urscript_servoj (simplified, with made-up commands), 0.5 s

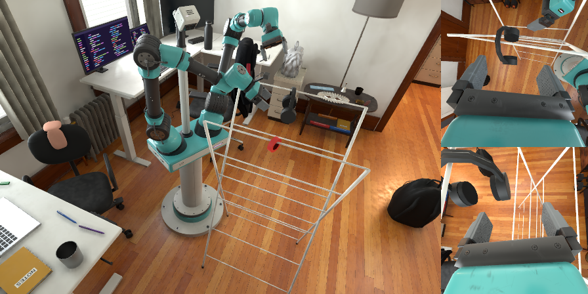R joints -50 14 122 -83 20 -99, 465 140 1264, 66 49 -58, 59 -80 0, 94. L joints -32 -25 107 -20 63 140, 346 294 1415, 64 -30 -70, -75 -45 -49, 94. Camera 1086 -698 1860, -56 50 -66, 64 77 4
right: servoj([-0.8697, 0.2420, 2.1368, -1.4487, 0.3438, -1.7345])
right: rq_move(0)
left: servoj([-0.5611, -0.4291, 1.8690, -0.3491, 1.0913, 2.4376])
left: rq_move(0)

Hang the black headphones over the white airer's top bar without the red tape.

right: servoj([-0.8766, 0.2208, 2.1395, -1.3890, 0.3543, -1.7929])
left: servoj([-0.5622, -0.4290, 1.8695, -0.3510, 1.0917, 2.4392])
